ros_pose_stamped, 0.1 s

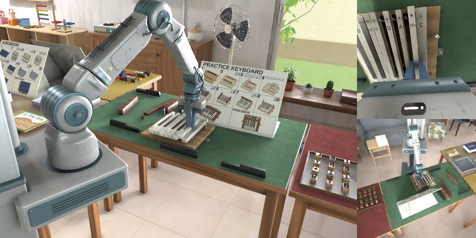R 608 82 840, -1 -1 -100, 39 -92 0, 12. Base. Camera -200 -787 1431, 58 69 -43, 77 -64 2
pose: {position: {x: 0.6078, y: 0.0818, z: 0.8402}, orientation: {x: 0.980, y: 0.197, z: -0.004, w: 0.002}}
gripper: {position: 0.0119}
base: {forward: 0.0000, left: 0.0000, turn_left: 0.000}

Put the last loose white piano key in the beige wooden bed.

pose: {position: {x: 0.6079, y: 0.0819, z: 0.8361}, orientation: {x: 0.980, y: 0.197, z: -0.004, w: 0.002}}
gripper: {position: 0.0000}
